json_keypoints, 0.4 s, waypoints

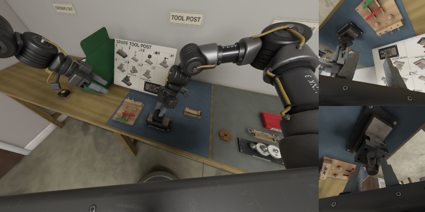R 447 -29 112, -15 39 -91, -94 -35 0, 36. L 504 210 245, 17 -55 -82, 96 29 0, 50. Base. Head -4 51. Camera 126 -5 558, 62 -5 -78, -8 -100 0
{"right": {"points": [465.2, -76.5, 220.9, 473.4, -19.3, 112.1, 421.4, -38.9, 112.0]}, "left": {"points": [483.9, 276.2, 342.9, 537.7, 220.7, 244.7, 470.5, 199.9, 244.7]}, "base": [0.0, 0.0, 0.000], "head": [-0.076, 0.897]}

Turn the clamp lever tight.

{"right": {"points": [470.8, -80.2, 260.2, 465.7, -38.5, 147.3, 447.0, -45.6, 147.3]}, "left": {"points": [483.6, 275.9, 343.2, 537.4, 220.3, 244.9, 470.2, 199.6, 245.0]}, "base": [-0.1, 0.0, 0.000], "head": [-0.077, 0.897]}
